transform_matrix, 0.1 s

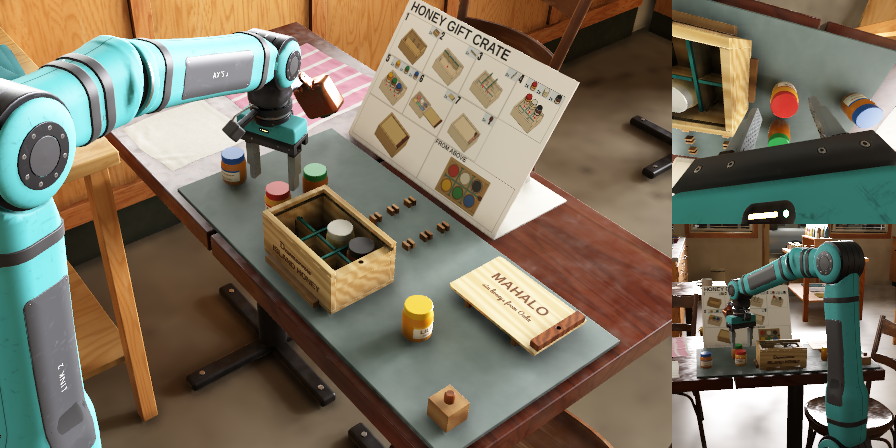R 650 83 99, 0 0 -100, -10 100 0, 67. Camera -256 -649 934, 65 43 -63, 56 -83 1
matrix: -0.995 -0.099 0.003 0.650 -0.099 0.995 0.000 0.083 -0.003 0.000 -1.000 0.099; gripper: 0.067

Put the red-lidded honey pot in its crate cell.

matrix: -0.995 -0.098 0.003 0.650 -0.098 0.995 0.000 0.082 -0.003 0.000 -1.000 0.094
